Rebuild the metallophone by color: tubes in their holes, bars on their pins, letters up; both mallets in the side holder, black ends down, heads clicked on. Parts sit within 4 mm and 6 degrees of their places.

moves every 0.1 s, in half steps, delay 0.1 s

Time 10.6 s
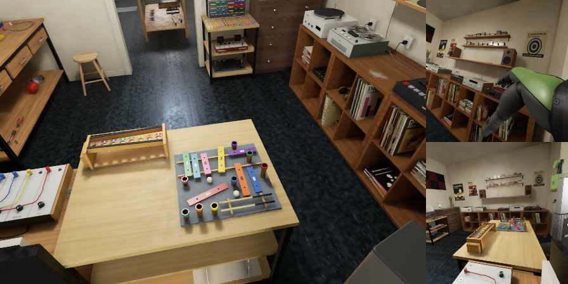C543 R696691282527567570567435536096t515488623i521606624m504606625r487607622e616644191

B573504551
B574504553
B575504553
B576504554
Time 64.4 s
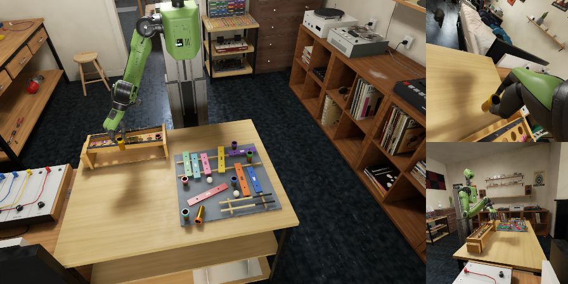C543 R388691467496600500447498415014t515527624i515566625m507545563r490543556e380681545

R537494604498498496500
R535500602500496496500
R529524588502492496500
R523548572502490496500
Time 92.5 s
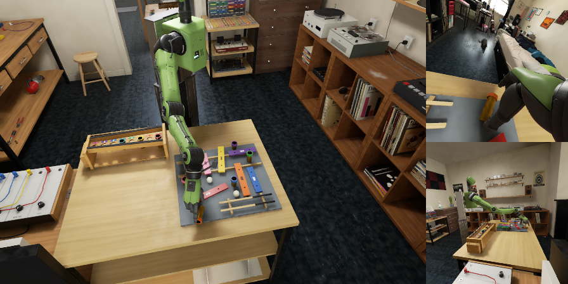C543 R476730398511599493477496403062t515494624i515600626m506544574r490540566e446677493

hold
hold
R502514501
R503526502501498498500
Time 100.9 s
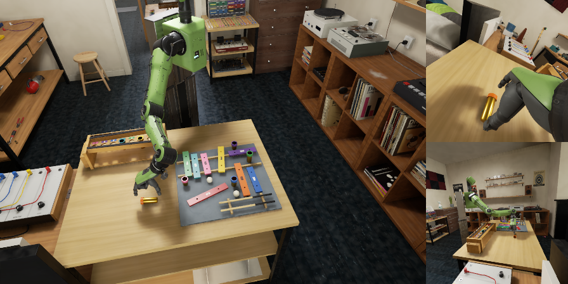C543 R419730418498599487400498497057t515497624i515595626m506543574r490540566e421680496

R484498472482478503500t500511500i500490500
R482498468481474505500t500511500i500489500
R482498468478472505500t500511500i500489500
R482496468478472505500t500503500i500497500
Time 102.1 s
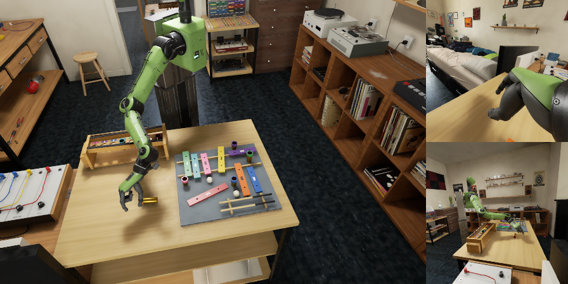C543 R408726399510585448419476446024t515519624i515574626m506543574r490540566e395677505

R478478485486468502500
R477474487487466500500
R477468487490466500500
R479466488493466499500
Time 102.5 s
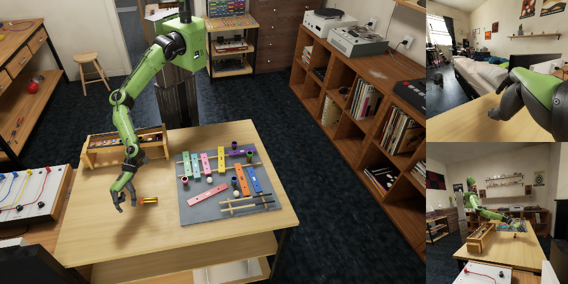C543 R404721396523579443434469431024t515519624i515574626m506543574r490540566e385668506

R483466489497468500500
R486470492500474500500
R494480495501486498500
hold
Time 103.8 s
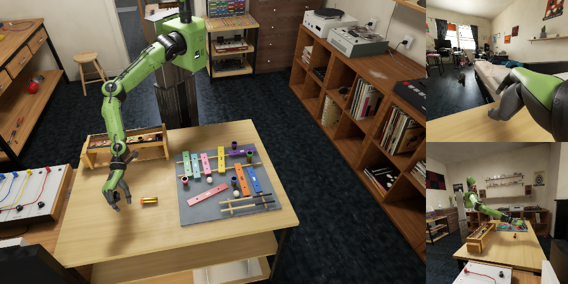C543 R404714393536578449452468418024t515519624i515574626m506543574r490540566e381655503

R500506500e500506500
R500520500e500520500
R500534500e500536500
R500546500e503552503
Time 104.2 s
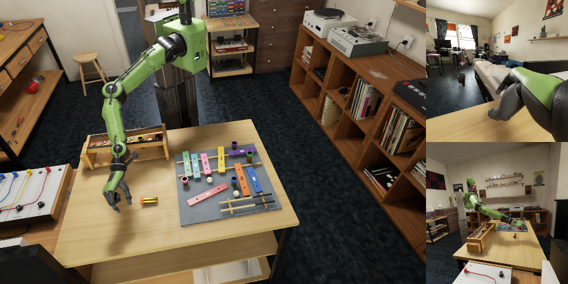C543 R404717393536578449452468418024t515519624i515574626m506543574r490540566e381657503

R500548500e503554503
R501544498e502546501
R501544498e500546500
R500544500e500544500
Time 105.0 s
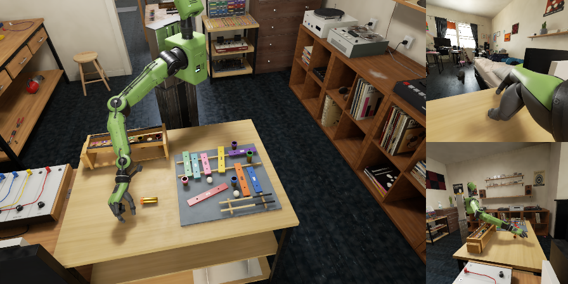C543 R403734393536578448452468418024t515519624i515574626m506543574r490540566e381675503

hold
hold
hold
R499504507504490498500
R497508513507480495500
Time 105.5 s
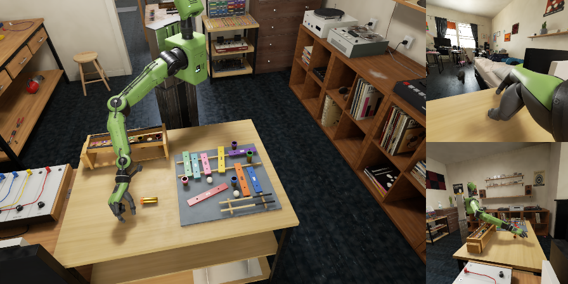C543 R403734393536578449452468418024t515519624i515574626m506543574r490540566e381675503

R493508518509472495500
R494508523511468493500
R494504529513466493500
R495500535513466493500
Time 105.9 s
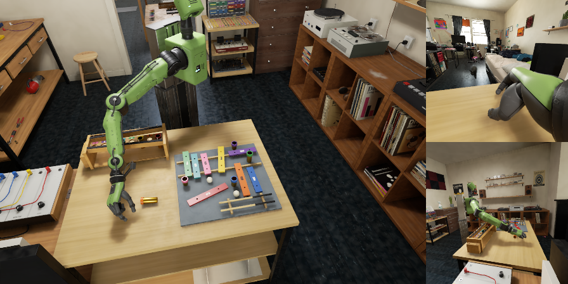C543 R403736397548579462467476409024t515519624i515574626m506543574r490540566e379672503

R496496540515466491500
R497494544516466493500
R502494548516466493500
R505494551515468491500
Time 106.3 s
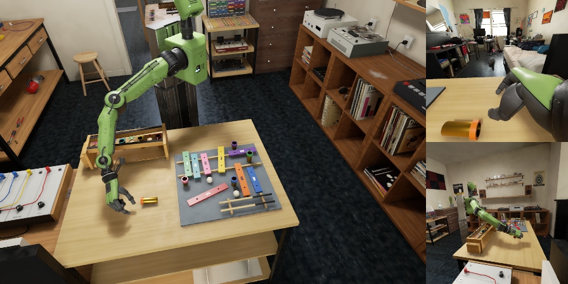C543 R402735406559579484490487401024t515519624i515574626m506543574r490540566e379668502

R509494546513472493500
R511496537509478495500
R508498522505486497500
hold
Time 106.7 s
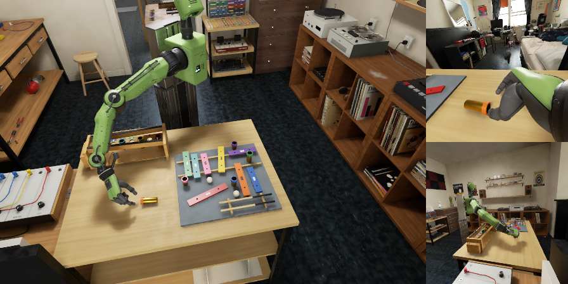C543 R404734417564577504510497401024t515519624i515574626m506543574r490540566e379666502

hold
hold
R510510500499502502500
R517520501497502503500
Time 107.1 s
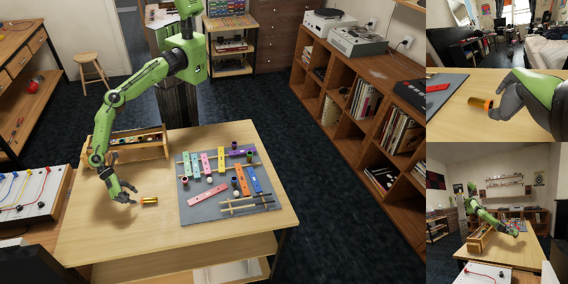C543 R404734418564577506512497401024t515519624i515574626m506543574r490540566e379666502

R519524502496502505500
R520522501496504505500
R520520501495504503500
R517518501495504503500
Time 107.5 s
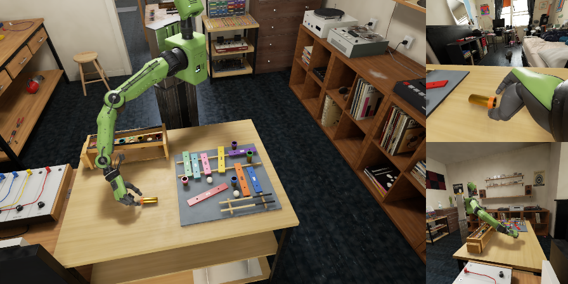C543 R409739418562578502510495401024t515519624i515574626m506543574r490540566e378667503

R509512502
hold
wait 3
Rt500504500i500495500
Rt500505500i500494500
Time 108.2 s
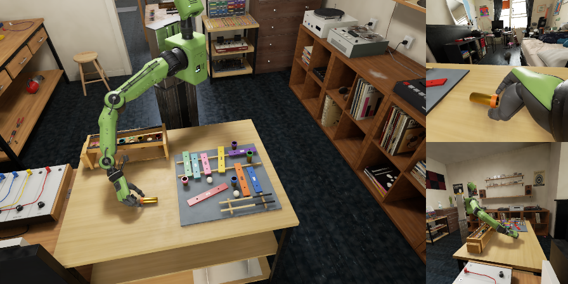C543 R410742418561579500509493401024t515519624i515574626m506543574r490540566e378669503

Rt500505500i500494500
Rt500504500i500494500
Rt500504500i500494500
Rt500506499i501492498
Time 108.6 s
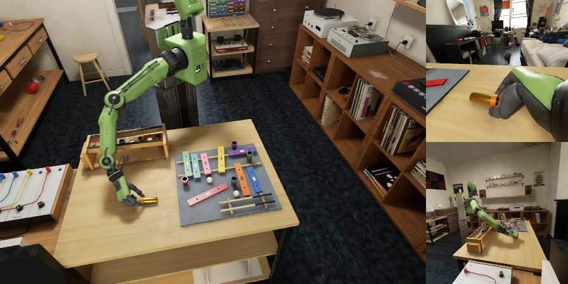C543 R410742418561579500509493401017t515524624i515569626m506543574r490540566e378669503

Rt502522493i504477492m500500497r500500497
Rt504537485i506464483
R500498500t505542481i507461480m500500497r500500497
R500488500503498500500i506460479m500500497r500500497
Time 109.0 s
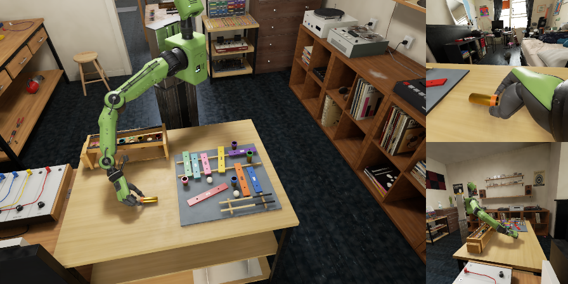C543 R410742418561579500509493401014t515526624i517566626m506543572r490540564e378669503

R500474500505496497500t506541481m500500497r500500497
R501458498508492494500m500500497r500500497
R506450499509488492500m500500497r500500497
R517466501500482497500
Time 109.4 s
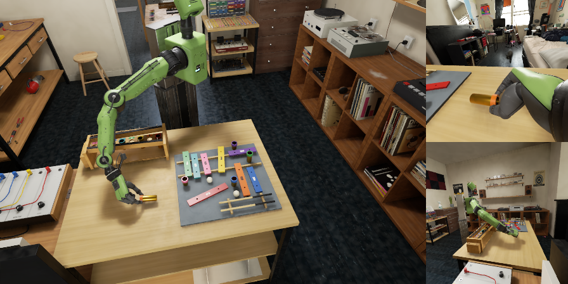C543 R410736418563578505512497401013t515527624i515566625m506544569r490540561e379665502

R527486504488478506500m500500497r500501497
R531500507480478509500
R532506508478478511500m500500497
R531510510478480511500m500501498r500501499
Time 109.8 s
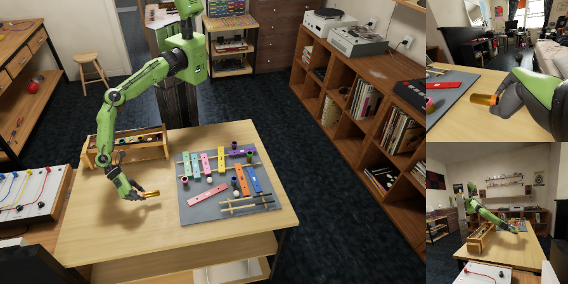C543 R415732419560580509527491404013t515527624i515566625m506544566r490541557e380663500

R532510508478480511500
R531508507482482509500
R523506506485486509500
R515504504491492505500
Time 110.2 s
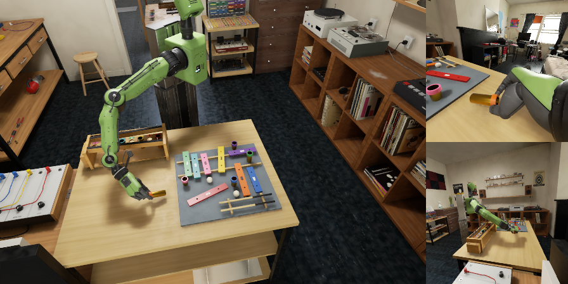C543 R421735420552585505542480411013t515527624i515566625m506545564r490542556e380664501

hold
hold
hold
R500496500
R500488500e500490500
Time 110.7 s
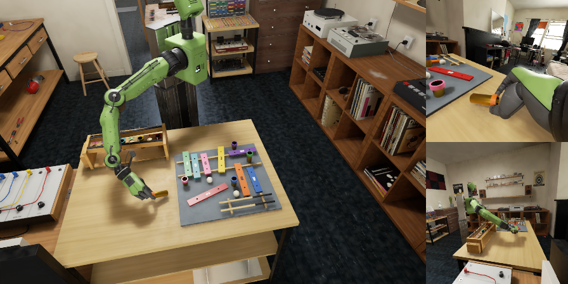C543 R423735420550586503545477414013t515527624i515566625m506545564r490542556e380664501

R500478500e500478500
R499466502e500468500
R500458503e500460500
R500450503e501452498
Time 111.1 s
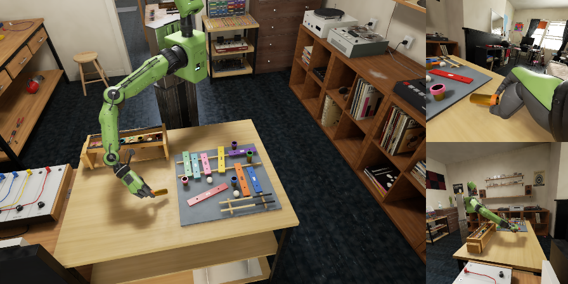C543 R423731420550586503545477414013t515527624i515566625m506545564r490542556e380660500

R500446503e503450497
R499446502e501452498
R500450503e501454498
R500452503e500456500
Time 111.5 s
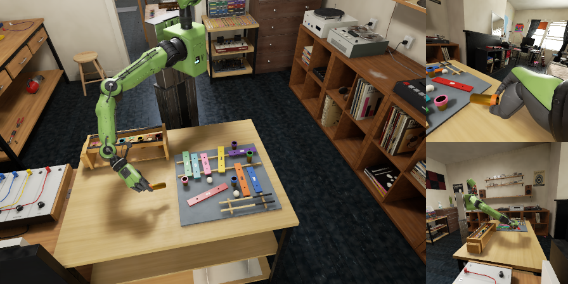C543 R423720420550586504546477414013t515527624i515566625m506545564r490542556e380650500

R502454504e500456500
R500452503e500456500
R500452503e500456500
R500454503e500456500
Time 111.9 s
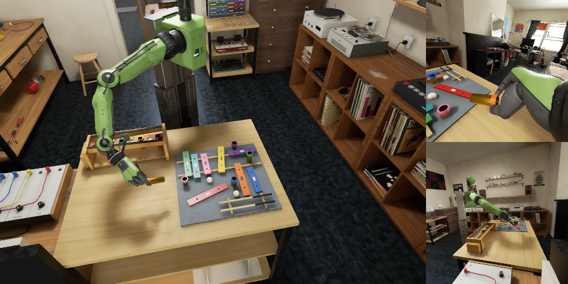C543 R423710420551586504546477414013t515527624i515566625m506545564r490542556e380640500

R500452503e500454500
R500452503e500454500
R500452503e500454500
R500452503e500456500
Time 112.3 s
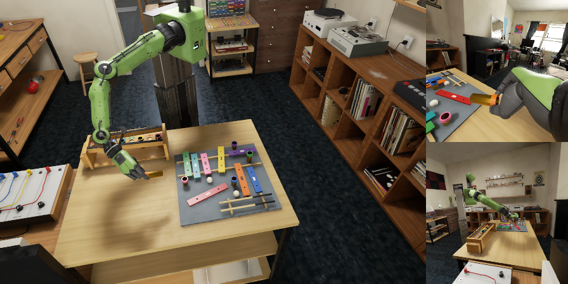C543 R423700420550586504546477414013t515527624i515566625m506545564r490542556e380629500

R500452503e500454500
R500452503e500456500
R502458504e499458502
R500468503e497466503
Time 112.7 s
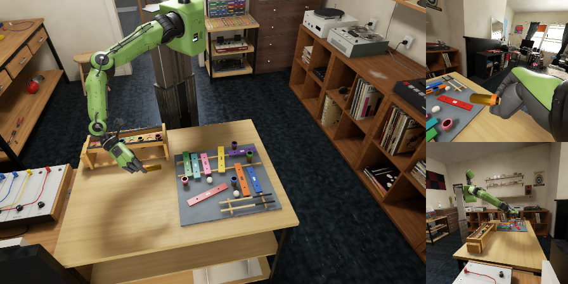C543 R423690420550586504546477414013t515527624i515566625m506545564r490542556e380619500

R500480503e497478503
hold
hold
hold
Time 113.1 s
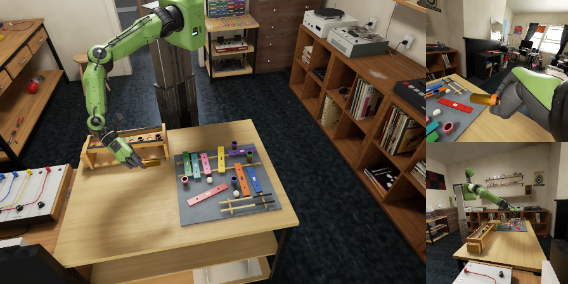C543 R423685421550586503545477414013t515527624i515566625m506545564r490542556e380614501

hold
hold
hold
R500498500 B500500493
Rt507541481i508460479m500501499r500501499 B500500480
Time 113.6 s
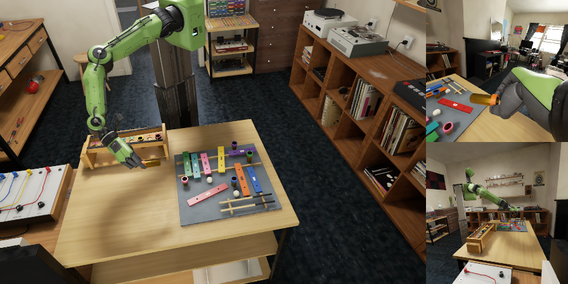C543 R423686421550586503545477414013t515527624i515566625m506545564r490542556e380615501

R497498500 B500500465
B500500452
R494500501 B500500441
R496500502 B500500433
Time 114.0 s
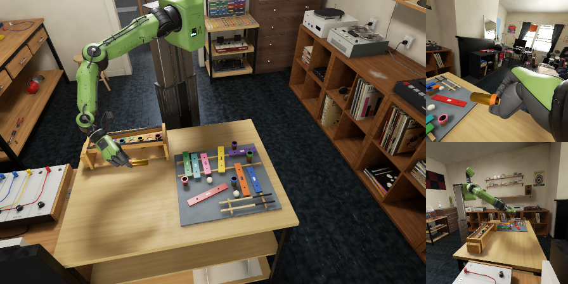C543 R406685424550586499537477410014t517526624i515566625m506545563r490543555e370614507

B500500428
B500500425
R500498500 B500500426
B500500430
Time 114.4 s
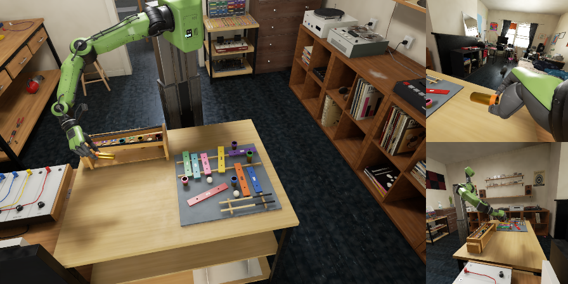C543 R368686437549586488517477404014t517526624i515566625m506545563r490543555e351615527

B500500437
B500500445
B500500456
R504500499t503541481 B500500469
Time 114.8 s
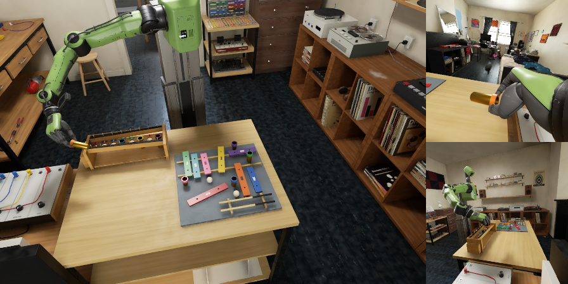C543 R336685457546586479498477403014t517526624i515566625m506545563r490543555e337615547

B500500484
R506498497
R504498497
hold
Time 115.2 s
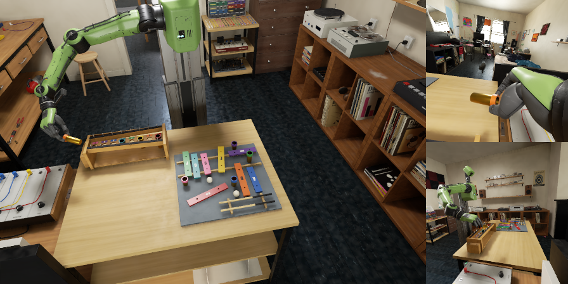C543 R328685464545586476493477403014t516527624i515566625m506545563r490543555e334615554

hold
hold
R521508497497494508500
R543520491494488515500
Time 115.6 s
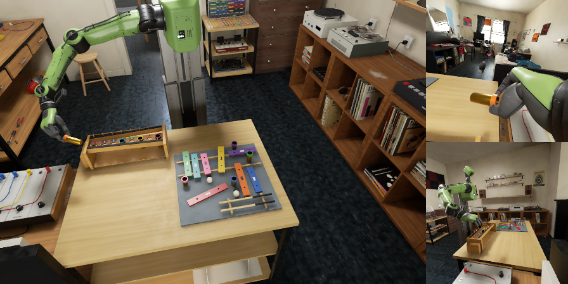C543 R328685463544586476493477403014t516527624i515566625m506545563r490543555e334614554

R562526490489484521500
R574528491489482525500
R579528494488482529500
R577524498489482527500
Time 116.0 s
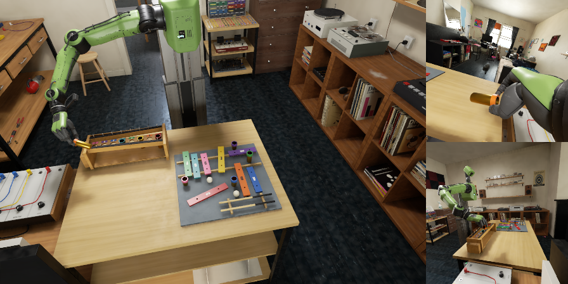C543 R340691461534591475507471405014t516527624i515566625m506545563r490543555e334616555

R563516500489486521500
R548510502492488517500
R540508503492490515500
R540508505494492513500
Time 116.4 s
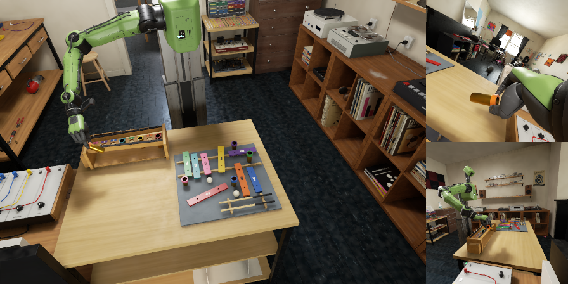C543 R353695461521593471523466409014t516527624i515566625m506545563r490543555e334618556

R540506505494492513500
R539504507494490513500
R539504507492490513500
R539502507492492513500
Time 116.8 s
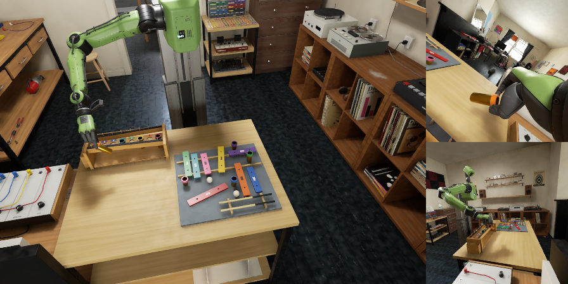C543 R361697462513594467533465412014t516527624i515566625m506545563r490543555e334620558

R539502509494492513500
R539500511494490513500
R539500511494490515500
R539498513494492515500
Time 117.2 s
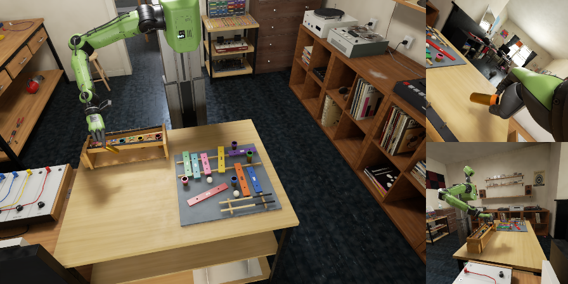C543 R369697464506593463542464417014t516527624i515566625m506545563r490543555e334622559

R539498513494492513500
R536498515494492513500
R536496515494492513500
R540494517494490515500
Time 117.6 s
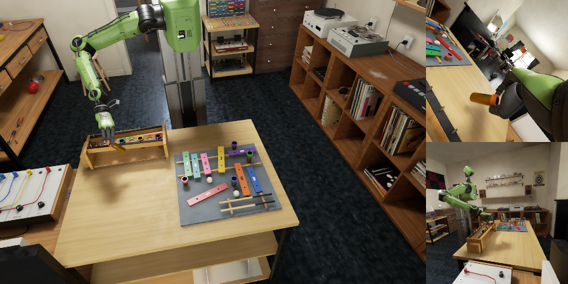C543 R377697466498591459551466421014t516527624i515566625m506545563r490543555e335625561

R551490525491486521500t503541481i508460479
R562486534489484527500
R565482541488484529500
R565478545488482529500
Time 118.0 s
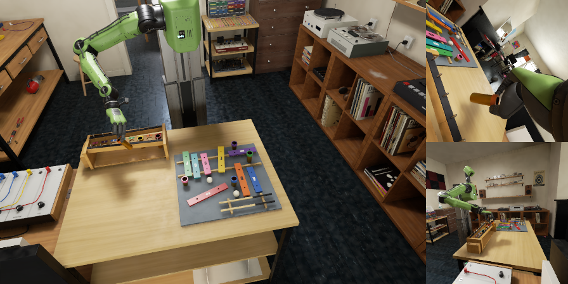C543 R387695471488587453563470428014t515527624i515566625m506545563r490543555e336630564

R560476548490480529500
R556478551490480529500
R549486559492482527500
R542492564494480528500
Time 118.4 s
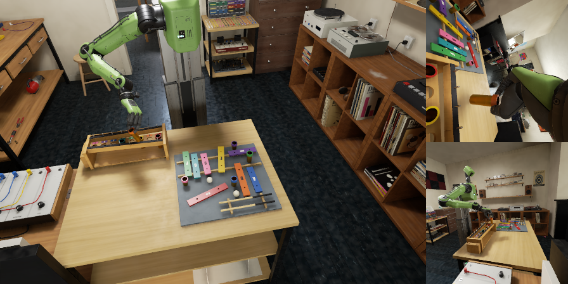C543 R400690481477579443578480440014t512527624i516566625m506545563r490543555e339638570

R534498565496480528500
R528508562496480528500t508540481
R520530551497484522500
R513550538498490516500
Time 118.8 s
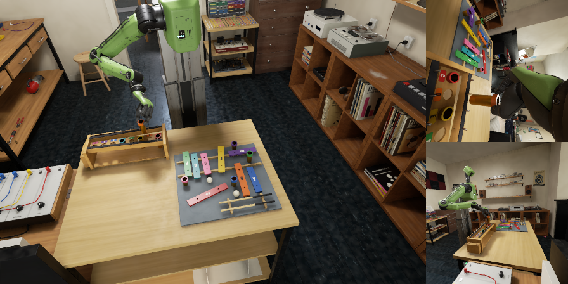C543 R407689495470571437588495453014t512527624i516566625m506545563r490543555e344648582

R505560521
R503556506500502502500
R500534500
R500512500
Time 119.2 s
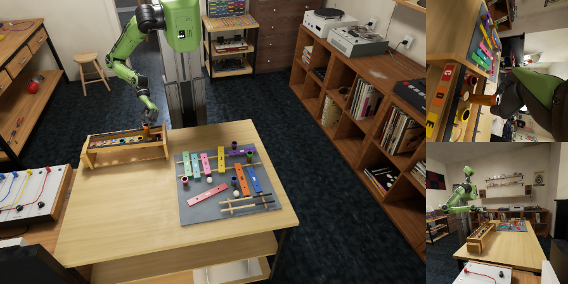C543 R409701500467568435590501456014t513527624i516566625m506545563r490543555e357660596

hold
hold
R498500502498494498500t508541481
R498500502495488495500
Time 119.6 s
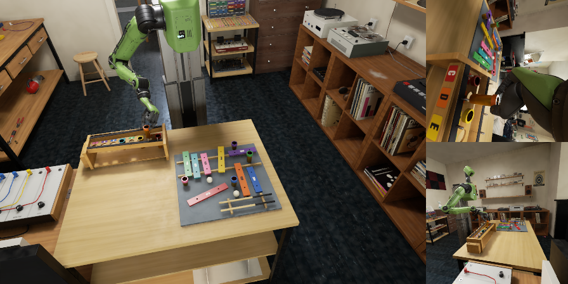C543 R409702500467568435589501455014t513527624i516566625m506545563r490543555e358661597

R498502502495486495500
R498502504497486494500
hold
hold
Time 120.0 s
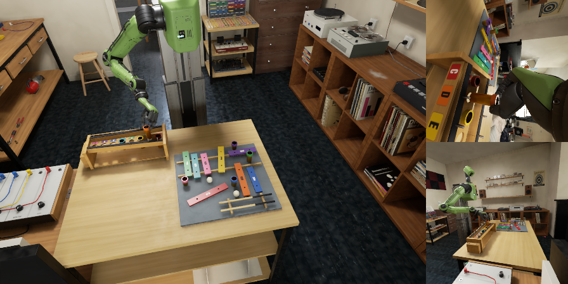C543 R409703500476567430593496464014t515527624i516566625m506545563r490543555e351655595

hold
hold
R500500498499502504500
R502500496499506506500
